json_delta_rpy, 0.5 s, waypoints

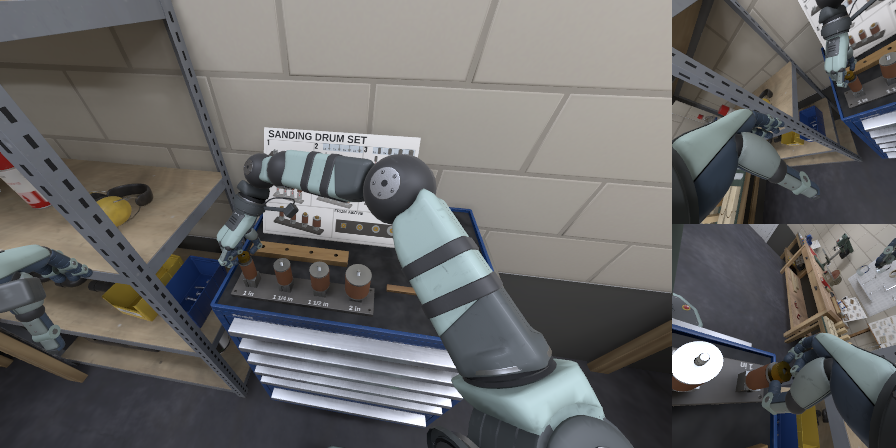R 543 13 103, -1 0 -100, -40 92 1, 18, tips 14 18 91, 14 61 92, 5 36 62, -8 34 55. L 398 199 272, 1 -1 -100, -100 0 -1, 81, tips 13 10 103, 18 -89 104, 3 -89 105, -11 -90 102. Base. Camera 131 -31 549, 67 -29 -68, -39 -92 0

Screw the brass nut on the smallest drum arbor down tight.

{"right": {"position": {"x": 1.4, "y": -0.1, "z": 0.3}, "rotation": {"roll": -0.1, "pitch": 0.1, "yaw": -0.3}, "grip": 0.13, "thumb": {"thumb_x": 0.0, "thumb_y": 4.5, "thumb_z": 0.0}, "index": {"index_x": 0.0, "index_y": -4.5, "index_z": 0.0}, "middle": {"middle_x": 0.0, "middle_y": 0.1, "middle_z": -0.6}, "ring": {"ring_x": 0.0, "ring_y": 0.0, "ring_z": -0.1}}, "left": {"position": {"x": 0.4, "y": 0.0, "z": -0.1}, "rotation": {"roll": 0.5, "pitch": 0.7, "yaw": 0.1}}, "base": {"forward": 0.0, "left": 0.3, "turn_left": 0.0}}
